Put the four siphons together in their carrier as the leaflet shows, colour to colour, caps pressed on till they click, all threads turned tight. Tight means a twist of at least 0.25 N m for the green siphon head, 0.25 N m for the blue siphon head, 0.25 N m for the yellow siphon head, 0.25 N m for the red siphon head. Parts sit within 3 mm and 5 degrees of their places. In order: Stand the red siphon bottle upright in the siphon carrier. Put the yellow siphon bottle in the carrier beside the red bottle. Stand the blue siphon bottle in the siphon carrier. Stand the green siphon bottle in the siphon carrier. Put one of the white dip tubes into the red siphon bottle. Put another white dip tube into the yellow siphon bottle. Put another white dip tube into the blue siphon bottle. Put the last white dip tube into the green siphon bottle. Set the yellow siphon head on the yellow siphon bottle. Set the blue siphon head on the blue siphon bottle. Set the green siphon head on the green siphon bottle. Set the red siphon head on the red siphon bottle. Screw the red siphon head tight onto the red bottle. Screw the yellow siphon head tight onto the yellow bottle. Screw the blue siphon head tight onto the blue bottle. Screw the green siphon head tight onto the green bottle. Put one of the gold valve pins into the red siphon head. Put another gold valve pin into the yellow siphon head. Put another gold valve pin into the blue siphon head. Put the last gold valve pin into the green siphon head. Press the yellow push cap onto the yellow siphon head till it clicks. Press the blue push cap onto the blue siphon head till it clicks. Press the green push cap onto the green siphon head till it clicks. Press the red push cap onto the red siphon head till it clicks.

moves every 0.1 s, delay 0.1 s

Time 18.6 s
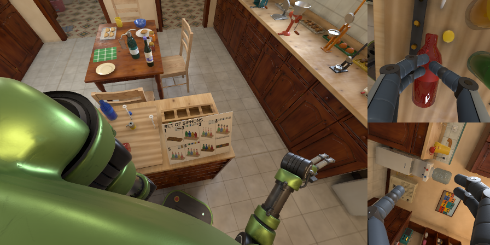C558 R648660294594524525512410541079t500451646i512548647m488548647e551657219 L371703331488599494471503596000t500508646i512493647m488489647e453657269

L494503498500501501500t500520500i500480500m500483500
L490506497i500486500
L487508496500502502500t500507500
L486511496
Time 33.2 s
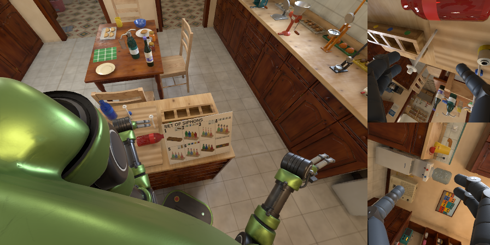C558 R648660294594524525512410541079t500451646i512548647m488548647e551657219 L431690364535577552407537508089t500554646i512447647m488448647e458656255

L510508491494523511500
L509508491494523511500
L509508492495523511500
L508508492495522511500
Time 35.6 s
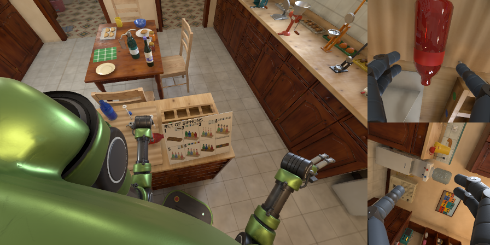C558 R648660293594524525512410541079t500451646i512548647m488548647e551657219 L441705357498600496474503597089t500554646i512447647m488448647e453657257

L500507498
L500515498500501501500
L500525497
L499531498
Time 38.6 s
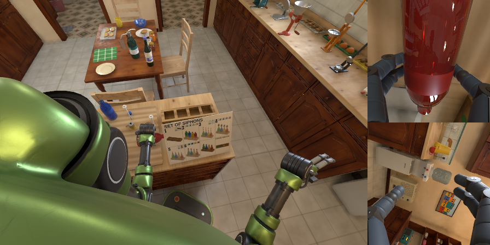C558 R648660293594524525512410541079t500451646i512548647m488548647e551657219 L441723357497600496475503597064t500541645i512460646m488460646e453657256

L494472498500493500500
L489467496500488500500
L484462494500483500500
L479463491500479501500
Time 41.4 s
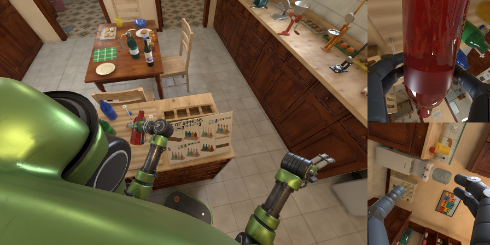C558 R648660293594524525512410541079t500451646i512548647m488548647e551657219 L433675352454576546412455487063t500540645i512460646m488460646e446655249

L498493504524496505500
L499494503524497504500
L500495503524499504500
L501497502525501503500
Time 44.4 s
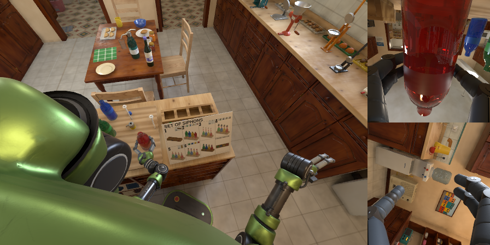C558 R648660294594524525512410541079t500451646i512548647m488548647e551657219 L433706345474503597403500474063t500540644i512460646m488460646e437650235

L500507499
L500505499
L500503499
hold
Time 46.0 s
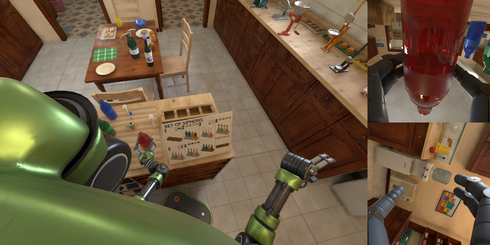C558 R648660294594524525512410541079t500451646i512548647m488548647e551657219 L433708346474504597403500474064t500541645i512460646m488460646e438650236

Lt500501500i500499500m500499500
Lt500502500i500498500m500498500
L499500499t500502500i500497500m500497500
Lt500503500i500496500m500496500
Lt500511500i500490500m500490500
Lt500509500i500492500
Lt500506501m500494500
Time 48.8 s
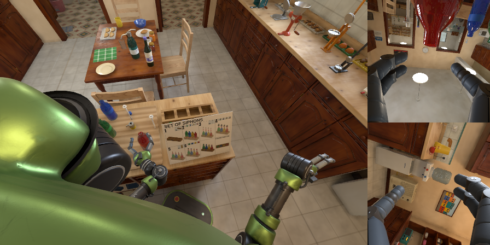C558 R648660294594524526512410541079t500451646i512548647m488548647e551657220 L437677337473501596404506473067t500544646i512460646m488459647e417640228

L504465510514493482500t500495500i500505500m500505500
L502467508515493481500i500500501m500501500
L501470507515493481500t500493498i500507499m500507499
L500473506514492481500t500497500i500502500m500503500
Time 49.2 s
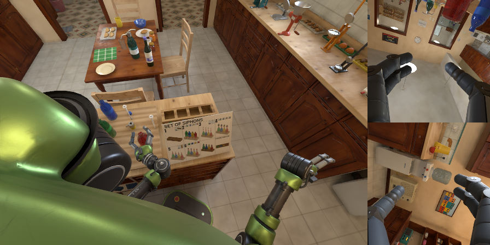C558 R648660294594524525512410541079t500451646i512548647m488548647e551657220 L438665340466493594409528469052t500535646i512467647m488465647e419642230

L499475505514492481500t500492498i500506499m500506499
L498478505513492480500t500501500i500499500m500500501
L497480504513491480500m500499500
L496482503513491480500t500504501
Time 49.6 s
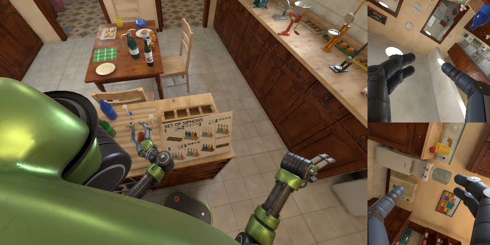C558 R648660294594524526512410541079t500451646i512548647m488548647e551657220 L437657342456487589420552468041t500529644i512471646m488470646e422644232

L495484502513490480500
L495487501512490480500
L494488501512490480500
L494490500511490480500
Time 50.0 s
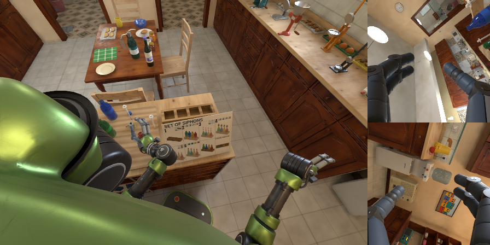C558 R648660294594524525512410541079t500451646i512548647m488548647e551657220 L436652343443486581438572469047t500533645i512469646m488468646e426647234

L494491500511490480500
L494493500511489480500
L494495500511489481500
L495497499510489480500
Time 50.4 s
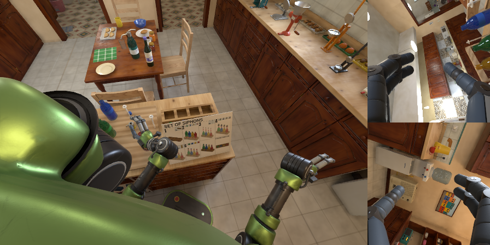C558 R648660294594524526512410541079t500451646i512548647m488548647e551657219 L434649343432490572459587473047t500533645i512469646m488468646e430649237

L495499499510489480500
L495500499510488480500
L495501499509488480500
L496502499509488480500
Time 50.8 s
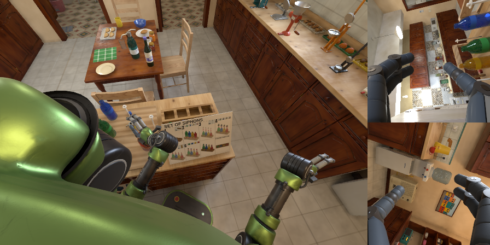C558 R648660294594524525512410541079t500451646i512548647m488548647e551657219 L432648342422499562483597481047t500533645i512469646m488468646e434651239

L497503499508488480500
L497505499508487480500
L497506499508487480500
L498507499508487480500
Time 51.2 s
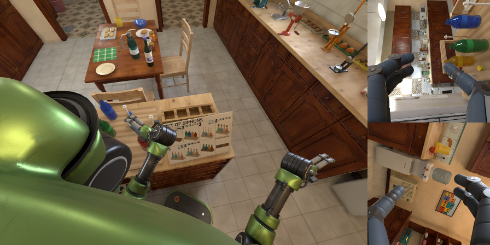C558 R648660294594524526512410541079t500451646i512548647m488548647e551657219 L430650342415511551507599489047t500533645i512469646m488468646e439653243

L499507499507487480500
L500508500507487479500
L500509500506487479500
L500509500506486479500
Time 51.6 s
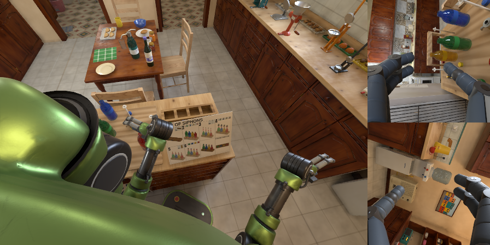C558 R648660294594524525512410541079t500451646i512548647m488548647e551657219 L430653342413527540530595500047t500533645i512469646m488468646e443654246

L501510501505486480500
L502510501505486480500
L502510502505486480500
L502510502504486479500
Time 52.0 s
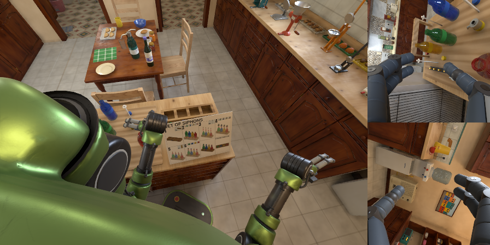C558 R648660294594524526512410541079t500451646i512548647m488548647e551657219 L431657342415545529550586512047t500533645i512469646m488468646e447655250

L503510503504486479500
L503510503503486479500
L503511503503487479500
L503510503502487479500
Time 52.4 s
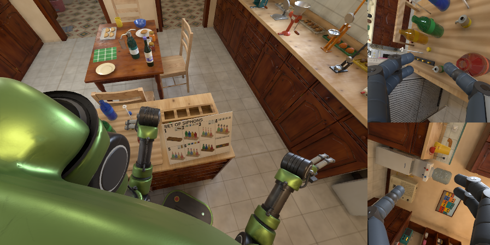C558 R648660294594524526512410541079t500451646i512548647m488548647e551657219 L432660343424562518565572525047t500533645i512469646m488468646e450656255

L503510503502487479500
L502509504502486479500
L502509504502486479500
L501509504501486479500
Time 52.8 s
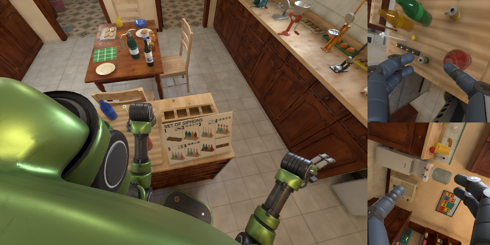C558 R648660293594524526512410541079t500451646i512548647m488548647e551657219 L433664344439578510575554537047t500533645i512469646m488468646e452657259

L501509504501487478500
L500509503500487478500
L499508503500487478500
L498508503500487478500
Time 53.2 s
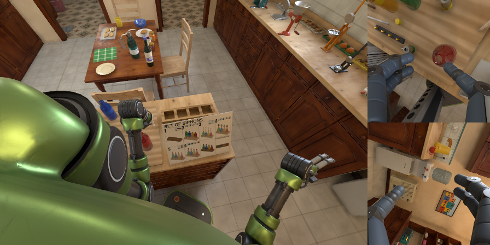C558 R648660293594524526512410541079t500451646i512548647m488548647e551657219 L434668345458591503579535550047t500533645i512469646m488468646e453657263

L497509502500488479500
L496511501500489480500
L496513499499490481500
L497517498499492485500
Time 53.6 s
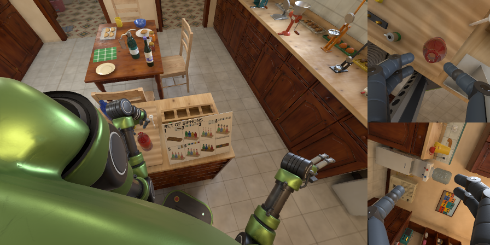C558 R648660293594524526512410541079t500451646i512548647m488548647e551657219 L434671346481598498578516561047t500533645i512469646m488468646e454657266

L498520497499495490500
L499516496
L499509497500499498500
hold
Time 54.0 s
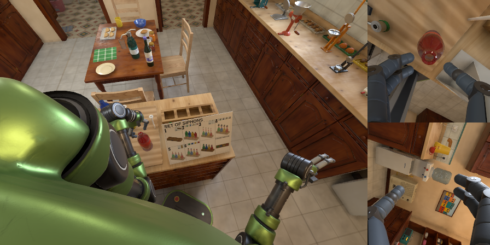C558 R648660293594524525512410541079t500451646i512548647m488548647e551657219 L434677346495600496575506566047t500533645i512469646m488468646e454657265

hold
hold
L499508501500497500500
L499516502500496500500
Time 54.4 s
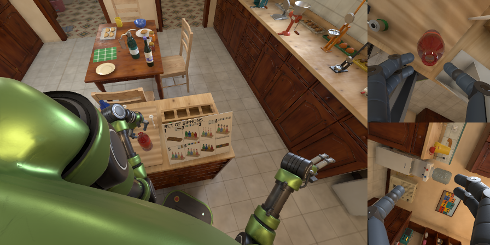C558 R648660293594524525512410541079t500451646i512548647m488548647e551657219 L434678346495600496575506566047t500533645i512469646m488468646e455657264

L499523502500496500500
L499524500
L499517499
L500509499
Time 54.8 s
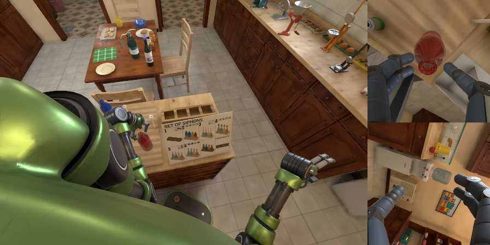C558 R648660293594524525512410541079t500451646i512548647m488548647e551657219 L434685346496600496572506569047t500533645i512469646m488468646e455657262

L500503499
L500501499
hold
hold
Lt500495500i500504500m500505500
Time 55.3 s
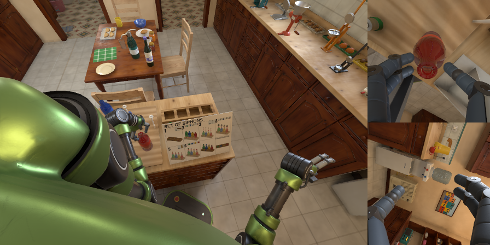C558 R648660293594524525512410541079t500451646i512548647m488548647e551657219 L434686346496600496572506569047t500533645i512469646m488468646e456657261

hold
Lt500495500i500504500
Lt500495500i500504500m500505500
Lt500495500i500504500
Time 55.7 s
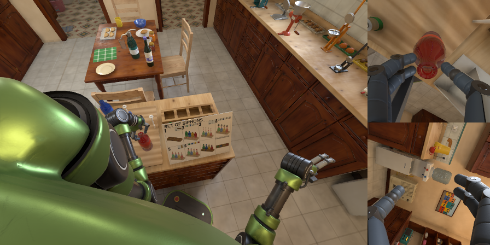C558 R648660293594524525512410541079t500451646i512548647m488548647e551657219 L434686346496600496572506569037t500528645i512473646m488473646e456657261

Lt500495500i500504500m500504500
Lt500495500i500504500m500504500
Lt500495500i500504500m500504500
Lt500495500i500504500m500504500
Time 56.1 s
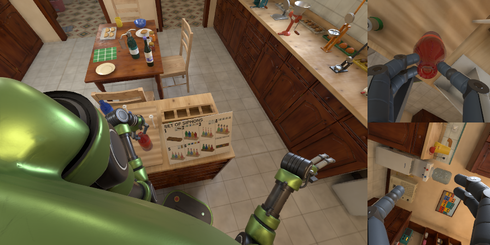C558 R648660293594524525512410541079t500451646i512548647m488548647e551657219 L434686346496600496572506569027t500521645i512478646m488478646e456657261

Lt500501500i500504500m500504500
Li500504500m500505500
Lt500493498i500502499m500503499
Lt500482494i500509497m500509497
Lt500475489i500515494m500516494
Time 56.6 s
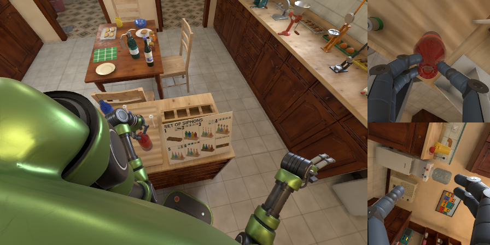C558 R648660293594524525512410541079t500451646i512548647m488548647e551657219 L433686346496600496572506569023t500521646i512481646m488481647e456657261

L499494500t500475488i500518493m500519492
L498483501500500501500i500519493m500520492
L493475511501499505500
L485472527501499510500
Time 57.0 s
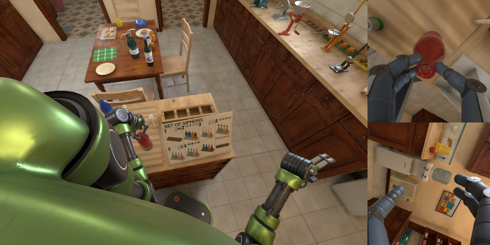C558 R648660293594524525512410541079t500451646i512548647m488548647e551657219 L433685346495600496572506569019t500517644i512481646m488481647e456657262

L481473544501498515500
L482476558502498517500
L489479566503498517500
L499481570503498515500
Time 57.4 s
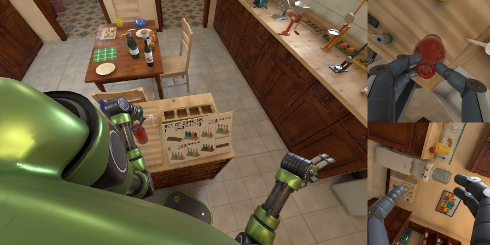C558 R648660293594524526512410541079t500451646i512548647m488548647e551657219 L428678358482598496569515570019t500517644i512481646m488481646e451657275

L510482569504499512500
L520482567504499509500
L529482564504500507500
L536483562504500505500
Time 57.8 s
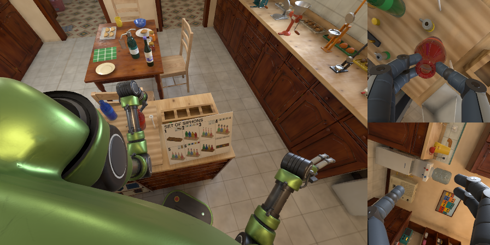C558 R648660293594524525512410541079t500451646i512548647m488548647e551657218 L429673381468595498565523572019t500517644i512481647m488481646e448654292

L543485558504501504500
L549486554504501502500
L554487549504502500500
L557488544503502499500t500478490i500520491
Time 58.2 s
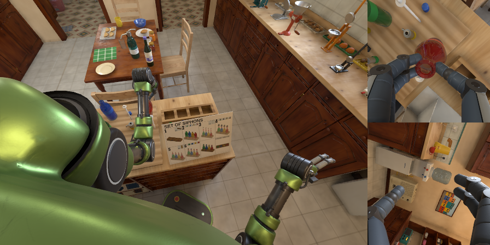C558 R648660293594524525512410541079t500451646i512548647m488548647e551657218 L441669401464593502564524573019t500517644i512481647m488481646e452649308

L561489539503502498500
L564490535503502497500
L566490530502503496500
L568491526501503495500
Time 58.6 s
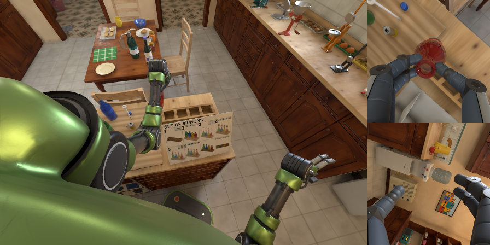C558 R648660293594524525512410541079t500451646i512548647m488548647e551657218 L460666415466594505566521572019t500517644i512481646m488481646e458642319

L570492522501503494500
L572494517500502493500
L573495512500502493500
L573495508499502492500
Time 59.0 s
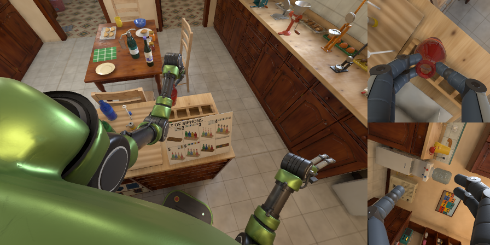C558 R648660293594524525512410541079t500451646i512548647m488548647e551657218 L482665423472596506569516570019t500517644i512481646m488481646e466635327

L573496503498502492500
L573497499497502491500
L573499495497502491500
L573500491496501491500
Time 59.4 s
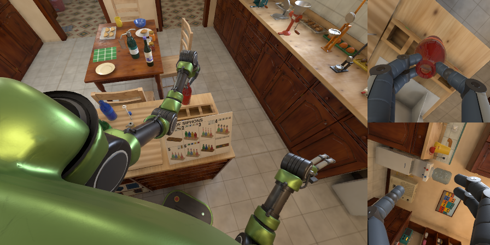C558 R648660293594524525512410541079t500451646i512548647m488548647e550657218 L506665426480598504572512568019t500517644i512481646m488481646e475629332

L570502488496501491500
L565503485495501491500
L553508485495501492500m500521491
L537512487496500494500
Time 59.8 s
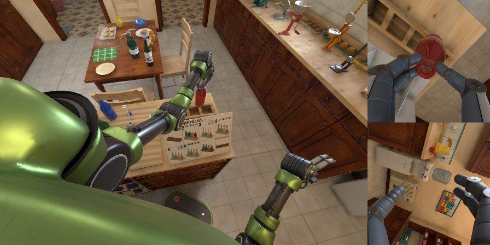C558 R647660293594524525512410541079t500451646i512548647m488548647e550657218 L529666423490599499574508567019t500517644i512481646m488481646e484623334

L522513491498500496500
L510508494
hold
hold
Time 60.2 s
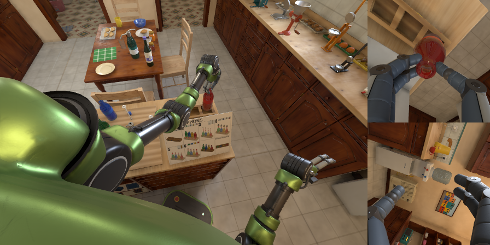C558 R647660293594524525512410541079t500451646i512548647m488548647e550657218 L539671420495600496574506567019t500517644i512481646m488481646e487621334

hold
hold
hold
hold
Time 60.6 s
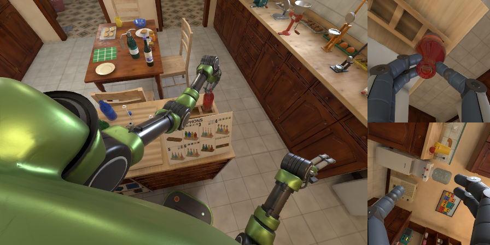C558 R647660293594524525512410541079t500451646i512548647m488548647e550657218 L539671420495600496574506567019t500517645i512482646m488481646e487621334

L499496499
L498496498
hold
Lt500478491
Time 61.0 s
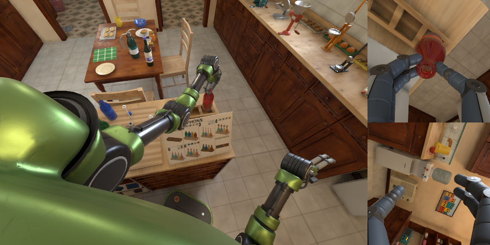C558 R647660293594524525512410541079t500451646i512548647m488548647e550657218 L539671420495600496574506567019t500517645i512482646m488481646e487621334

hold
hold
L500496498
L501496496499500501500
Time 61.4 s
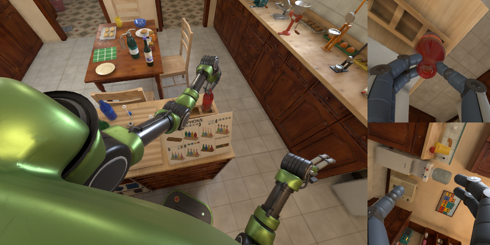C558 R647660293594524525512410541079t500451646i512548647m488548647e550657218 L539671420495600496574506567019t500518645i512482646m488482646e487621333

L502496493
L502497492
L502498493499500501500
L501500495
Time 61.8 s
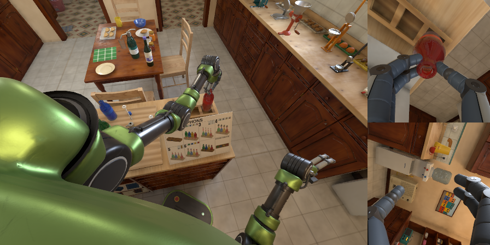C558 R647660293594524525512410541079t500451646i512548647m488548647e550657218 L539671418495600495574507566019t500518645i512482646m488482646e488621333

L500501497
L499503498
L499504499
L499505499
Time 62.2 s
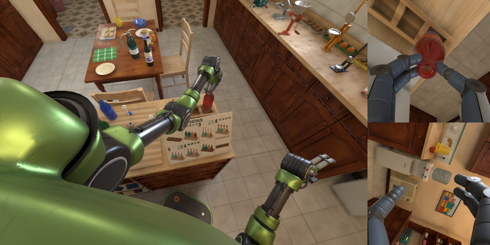C558 R647660293594524525512410541079t500451646i512548647m488548647e550657218 L540672418494600495574508566019t500518645i512482646m488482646e488621333

L499505499
L499504499
L499504498
L499505498
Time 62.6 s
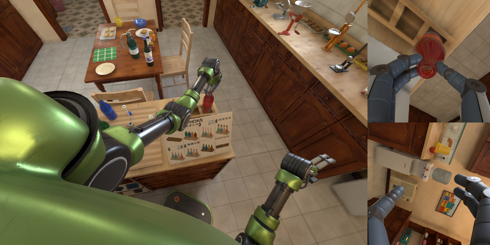C558 R647660293594524525512410541079t500451646i512548647m488548647e550657218 L540674418494600495574508566019t500518645i512482646m488482646e488622333

L499505498
L499505498
L499505499
L499505498
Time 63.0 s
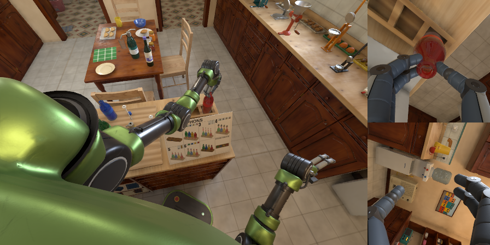C558 R647660293594524525512410541079t500451646i512548647m488548647e550657218 L540677418494600495574508566019t500518645i512482646m488482646e488622333

L499505498
L499504498
L499505498
L499504499
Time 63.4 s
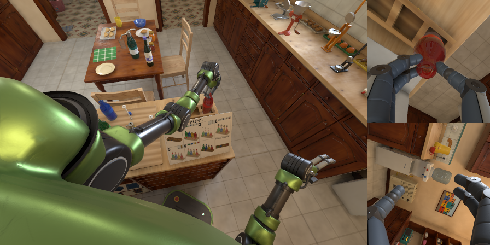C558 R647660293594524525512410541079t500451646i512548647m488548647e550657218 L540680417494600495574508566019t500518645i512482646m488482646e488622332

L499505499
L499504499
L500505498
L500504498
